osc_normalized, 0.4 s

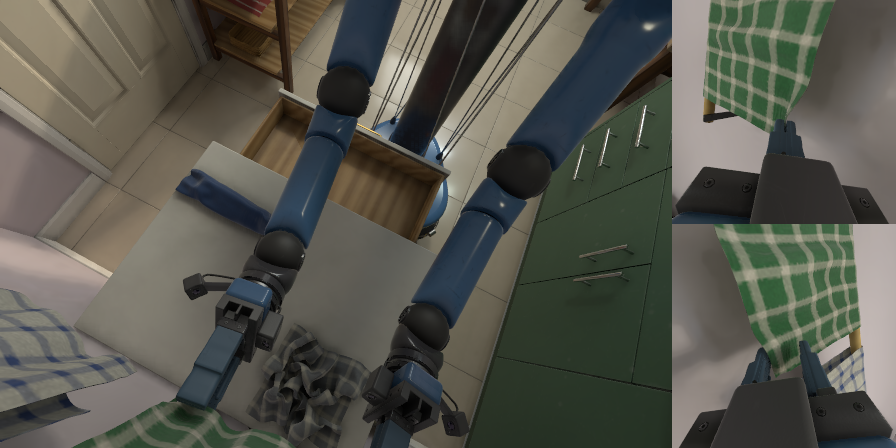R 881 -116 1171, 82 10 57, -57 -7 82, 40. L 882 81 1155, 82 -14 56, 55 -9 -83, 2. Base. Camera 764 -54 1521, -30 -6 -95, -43 90 8

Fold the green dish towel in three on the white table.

[0.037, 0.007, 0.024, -0.004, -0.026, 0.000, -0.10, 0.000, 0.000, 0.000, 0.000, 0.000, 0.000, 0.99, 0.000, 0.000, 0.000]
